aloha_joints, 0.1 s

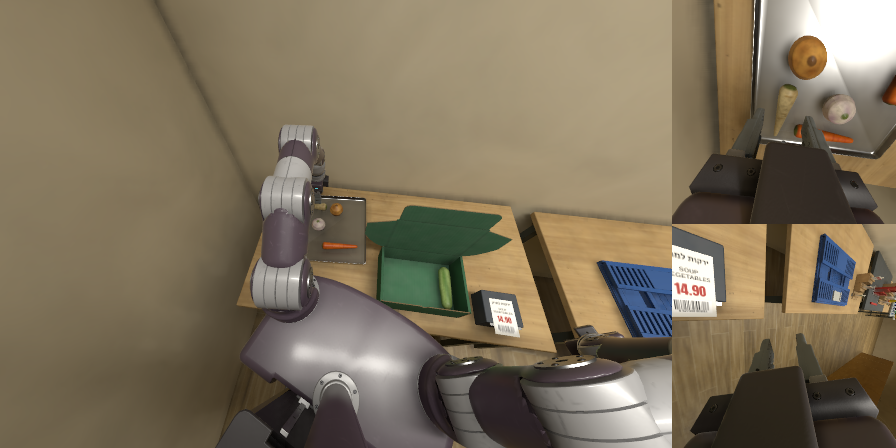R joints 48 11 40 117 -1 -29 -89, 341 -499 256, 45 -49 -75, 50 -56 66, 34. L joints 26 61 18 66 0 35 -91, 496 405 100, 0 0 -100, -90 -43 0, 55. Torso joints 846. Base. Camera 1 34 886, 44 26 -86, 50 -87 0
[0.461, 1.059, 0.308, 1.159, -0.001, 0.615, -1.591, 0.58, 0.842, 0.189, 0.690, 2.033, -0.015, -0.498, -1.557, 0.37, 0.846, 0.000, 0.000, 0.000]

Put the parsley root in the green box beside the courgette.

[0.456, 1.076, 0.307, 1.147, -0.002, 0.611, -1.594, 0.58, 0.842, 0.189, 0.690, 2.033, -0.014, -0.498, -1.558, 0.37, 0.846, 0.000, 0.000, 0.000]
